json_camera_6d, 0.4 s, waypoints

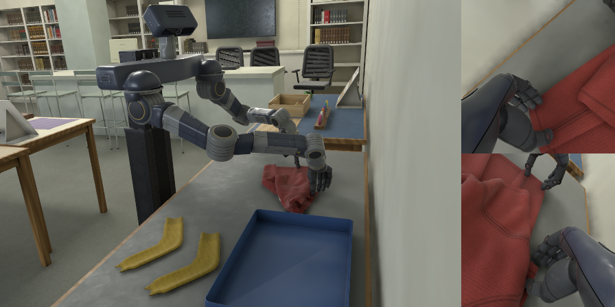R 311 135 1335, 5 94 33, 41 -32 86, 30, tips 15 24 124, 21 69 125, 4 69 125, -12 70 122, -28 72 109. L 325 54 1568, 5 94 32, -94 -6 32, 41, tips 15 -18 125, 21 -75 125, 4 -75 125, -13 -76 122, -28 -78 109. Base. Camera 599, -5 -94 -32
{"right": {"position": [0.311, 0.135, 1.335], "rotation": [-0.913, -0.090, 0.399, 0.406, -0.318, 0.857], "gripper": 0.030, "thumb": [0.015, 0.024, 0.124], "index": [0.021, 0.069, 0.125], "middle": [0.004, 0.069, 0.125], "ring": [-0.012, 0.070, 0.122], "little": [-0.028, 0.072, 0.109]}, "left": {"position": [0.325, 0.054, 1.568], "rotation": [-0.325, 0.321, -0.889, -0.945, -0.063, 0.322], "gripper": 0.041, "thumb": [0.015, -0.018, 0.125], "index": [0.021, -0.075, 0.125], "middle": [0.004, -0.075, 0.125], "ring": [-0.013, -0.076, 0.122], "little": [-0.028, -0.078, 0.109]}, "base": [0.000, 0.000, 0.000]}

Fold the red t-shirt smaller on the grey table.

{"right": {"position": [0.312, 0.142, 1.337], "rotation": [-0.912, -0.090, 0.399, 0.406, -0.318, 0.857], "gripper": 0.030, "thumb": [0.015, 0.024, 0.125], "index": [0.021, 0.069, 0.125], "middle": [0.004, 0.069, 0.126], "ring": [-0.012, 0.070, 0.122], "little": [-0.028, 0.072, 0.109]}, "left": {"position": [0.325, 0.061, 1.571], "rotation": [-0.327, 0.322, -0.888, -0.944, -0.063, 0.324], "gripper": 0.042, "thumb": [0.015, -0.019, 0.124], "index": [0.021, -0.075, 0.125], "middle": [0.004, -0.075, 0.125], "ring": [-0.013, -0.076, 0.122], "little": [-0.028, -0.077, 0.109]}, "base": [0.000, 0.000, 0.000]}
